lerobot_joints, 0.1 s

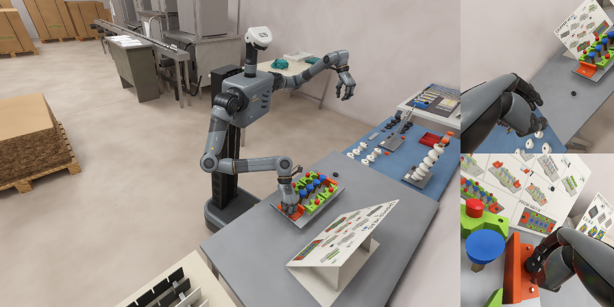R joints 3 37 -27 116 -2 -90 77, 507 -293 86, 0 0 -100, 74 -67 0, 17, tips 13 27 123, 25 65 125, 6 57 123, -14 43 56. L joints 1 71 36 127 91 -93 6, 446 379 411, 1 0 -100, -91 42 -1, 22, tips 17 -27 124, 25 -66 125, 6 -66 124, -13 -40 67. Torso joints 733. Base. Camera 682 -969 898, -49 63 -61, 78 63 2
{"right_j1.pos": 3.0, "right_j2.pos": 37.2, "right_j3.pos": -27.1, "right_j4.pos": 116.1, "right_j5.pos": -1.8, "right_j6.pos": -90.4, "right_j7.pos": 76.8, "right_grip.pos": 18, "right_thumb_x.pos": 12.5, "right_thumb_y.pos": 27.4, "right_thumb_z.pos": 122.8, "right_index_x.pos": 25.1, "right_index_y.pos": 64.9, "right_index_z.pos": 125.3, "right_middle_x.pos": 5.6, "right_middle_y.pos": 56.8, "right_middle_z.pos": 122.6, "right_ring_x.pos": -13.6, "right_ring_y.pos": 42.9, "right_ring_z.pos": 56.3, "left_j1.pos": 0.7, "left_j2.pos": 70.6, "left_j3.pos": 35.9, "left_j4.pos": 127.0, "left_j5.pos": 90.6, "left_j6.pos": -93.4, "left_j7.pos": 6.1, "left_grip.pos": 23, "left_thumb_x.pos": 16.9, "left_thumb_y.pos": -27.3, "left_thumb_z.pos": 123.6, "left_index_x.pos": 25.2, "left_index_y.pos": -65.9, "left_index_z.pos": 125.0, "left_middle_x.pos": 5.6, "left_middle_y.pos": -66.1, "left_middle_z.pos": 124.4, "left_ring_x.pos": -13.1, "left_ring_y.pos": -40.3, "left_ring_z.pos": 66.6, "t1.pos": 733.1, "forward.pos": 0.0, "left.pos": 0.0, "turn_left.pos": 0.0}

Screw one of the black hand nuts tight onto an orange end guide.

{"right_j1.pos": 3.7, "right_j2.pos": 36.8, "right_j3.pos": -27.5, "right_j4.pos": 115.6, "right_j5.pos": -1.8, "right_j6.pos": -90.4, "right_j7.pos": 77.0, "right_grip.pos": 4, "right_thumb_x.pos": 12.5, "right_thumb_y.pos": 26.4, "right_thumb_z.pos": 122.8, "right_index_x.pos": 25.1, "right_index_y.pos": 65.9, "right_index_z.pos": 125.3, "right_middle_x.pos": 5.6, "right_middle_y.pos": 57.8, "right_middle_z.pos": 122.6, "right_ring_x.pos": -13.4, "right_ring_y.pos": 42.5, "right_ring_z.pos": 56.3, "left_j1.pos": 0.7, "left_j2.pos": 70.7, "left_j3.pos": 35.6, "left_j4.pos": 126.5, "left_j5.pos": 90.5, "left_j6.pos": -93.2, "left_j7.pos": 5.8, "left_grip.pos": 23, "left_thumb_x.pos": 16.8, "left_thumb_y.pos": -27.4, "left_thumb_z.pos": 123.5, "left_index_x.pos": 25.4, "left_index_y.pos": -65.8, "left_index_z.pos": 124.9, "left_middle_x.pos": 5.6, "left_middle_y.pos": -66.3, "left_middle_z.pos": 124.5, "left_ring_x.pos": -13.3, "left_ring_y.pos": -40.2, "left_ring_z.pos": 66.7, "t1.pos": 733.0, "forward.pos": 0.1, "left.pos": 0.0, "turn_left.pos": 0.0}
